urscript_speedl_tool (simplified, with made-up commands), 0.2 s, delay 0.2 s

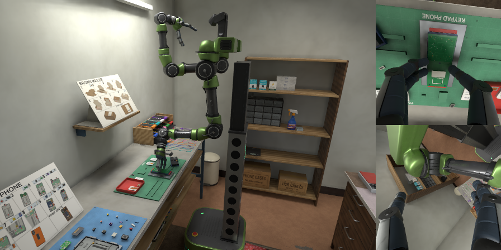R 4 -68 1811, 66 71 25, -62 70 -35, 126, tips 0 -75 146, 12 74 147, -12 74 147. L -169 789 1434, 0 100 0, -29 0 -96, 38, tips 0 28 145, 12 -27 146, -12 -27 147. Base. Camera 1694, 1 31 95, 100 -2 0

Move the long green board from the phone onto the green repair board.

right: speedl(in_tool([0.000, 0.000, 0.000, 0.00, 0.00, 0.00]), a=5)
right: rq_move(0)
right: set_thumb([0.000, 0.000, 0.000])
right: set_index([0.000, 0.000, 0.000])
right: set_middle([0.000, 0.000, 0.000])
left: speedl(in_tool([0.000, 0.000, 0.000, 0.00, 0.00, 0.00]), a=5)
left: rq_move(194)
left: set_thumb([0.000, -0.008, 0.000])
left: set_index([0.000, 0.010, 0.000])
left: set_middle([0.000, 0.013, 0.000])
set_base([0.000, 0.000, 0.00])
